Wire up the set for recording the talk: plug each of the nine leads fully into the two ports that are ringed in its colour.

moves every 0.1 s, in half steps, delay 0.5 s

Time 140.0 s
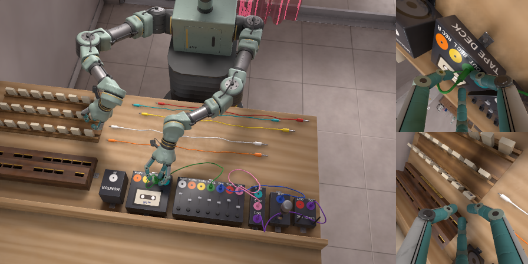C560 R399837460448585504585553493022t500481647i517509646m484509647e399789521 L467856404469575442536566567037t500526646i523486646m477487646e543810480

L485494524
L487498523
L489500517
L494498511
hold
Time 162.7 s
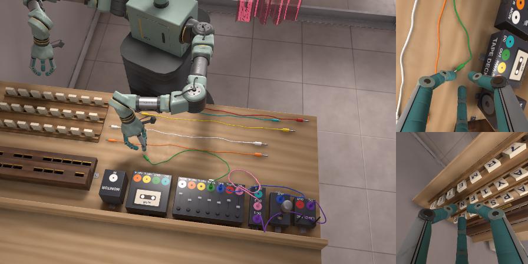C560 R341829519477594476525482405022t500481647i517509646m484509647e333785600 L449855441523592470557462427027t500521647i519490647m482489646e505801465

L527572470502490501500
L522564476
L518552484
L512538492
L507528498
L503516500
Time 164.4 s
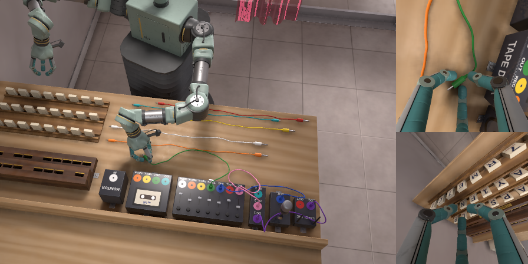C560 R341829519477594476525482405022t500481647i517509646m484509647e333785599 L453872435524593472561463430026t500521647i519491646m482491646e508815464

hold
hold
hold
hold
L502492501500492500500
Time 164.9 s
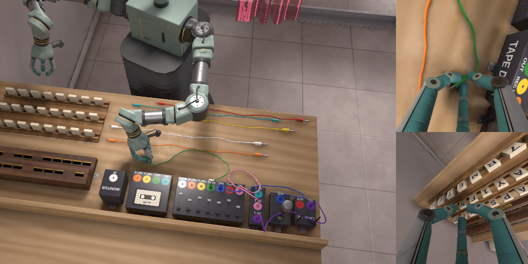C560 R341829519477594476525482405022t500481647i517509646m484509647e333785600 L453872435525593472561463430014t500521647i511497645m489497645e508816464

L502486501500482500500
L500484503500466500500
L499486504500452500500
L498492506500442500500
L496494505500436500500
L498496506500434500500
L499494504499432502500
L499496504499432502500
L497494503499434502500
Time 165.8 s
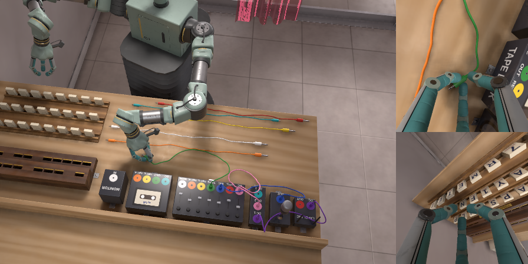C560 R341829519477594476525482405022t500481647i517509646m484509647e333785600 L453871436528593476570463439014t500521647i511496646m489496645e506813464

L496496505500434500500
L496496505500434500500
L498496506500434500500
L498498506500434500500
L499498504500434500500
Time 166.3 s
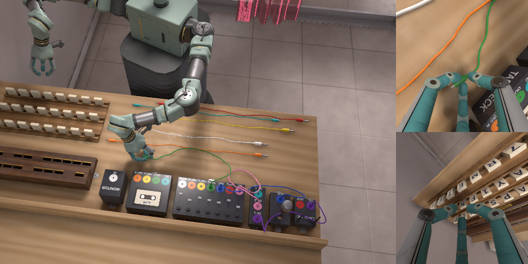C560 R341829519477594476525482405022t500481647i517509646m484509647e333785600 L453870437536593490590463475014t500521647i511496646m489496645e498807466

L499498504500434500500
L499498504500434500500
L498498506500434500500
L498500506500436500500
L498500506499440502500e496516499
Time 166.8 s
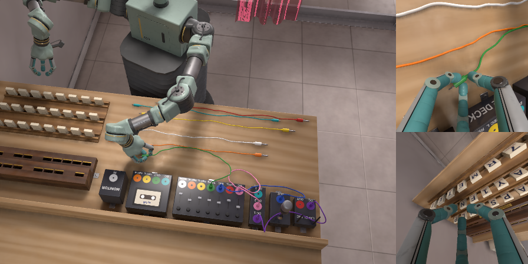C560 R341829519477594476525482405022t500481647i517509646m484509647e333785600 L452870438537593507591463517014t500521647i511496646m489496645e492805467

L499504504499452502500
L502510504500464500500
hold
hold
hold
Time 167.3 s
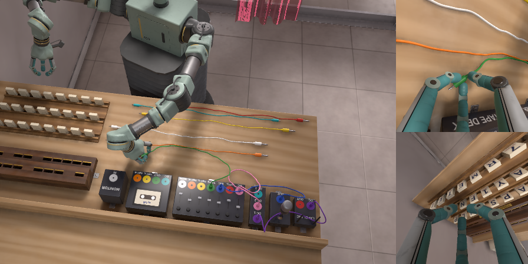C560 R341829519477594476525482405022t500481647i517509646m484509647e333785600 L450870439530593522575462554014t500521647i511496646m489496645e489804468

hold
Li493500497m507501497
Li498500499m502500499
Lt500501500i501500500m499500500
Lt500503500i502499500m498499500
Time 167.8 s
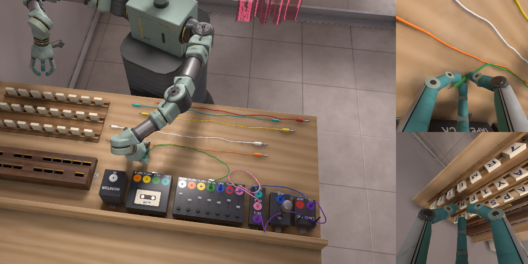C560 R341829519477594476525482405022t500481647i517509646m484509647e333785600 L450872440524593529560462571014t500521647i511496646m489496645e489806468

Lt500501500
Lt500498500
hold
hold
L503496503
L503492503
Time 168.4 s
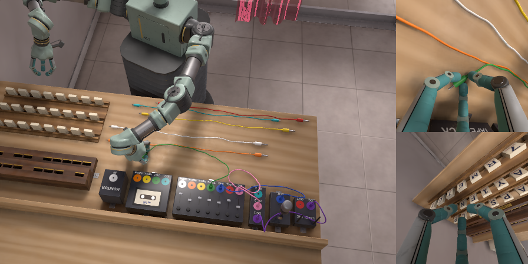C560 R341829519477594476525482405022t500481647i517509646m484509647e333785600 L450872440524593529560462571017t500522647i513496646m487496646e489806468

L502484501
L500472500
L500458497
L497442495i502498500m498498500
L496428492i503496501m497496501e471484510
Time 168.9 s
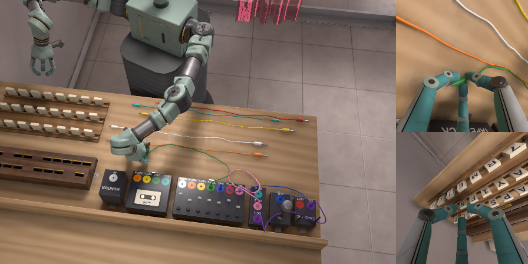C560 R341829519477594476525482405022t500481647i517509646m484509647e333785600 L450872440524593529560462571017t500521647i514496646m486495646e489806468

L493422492i503496501m497496501e467496512
L493426492m498497501e467510512
L497450495i501498500e471516510
Lm499499500e478514508
L506490499m499499500
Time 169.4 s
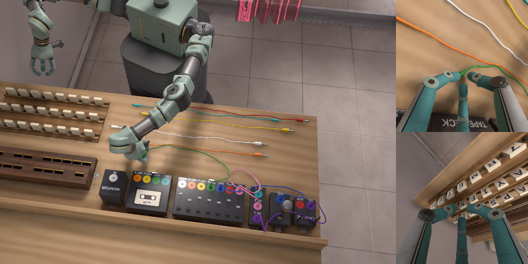C560 R341829519477594476525482405022t500481647i517509646m484509647e333785600 L449867439524593529560462571018t500520647i514495646m486495646e488804468

hold
hold
hold
R512502492506488505500 L502488501495504503500t500499500m501500500
R522508482511474512500 L500476500489508507500
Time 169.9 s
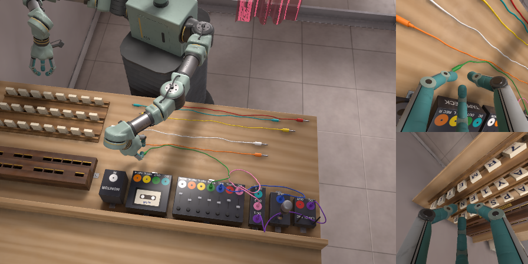C560 R341829519477594476525482405022t500481647i517509646m484509647e333785600 L448855437524593529560463571023t500521647i517491646m483491647e484803470

R536514468519454518500 L497460497484516510500
R547518458522442523500 L498450496480520512500e533470494
R555522452527432527500 L505446497477524512500e545466493
R559526450529428528500 L520446501474524513500
R560526448530426530500 L539448506473526514500
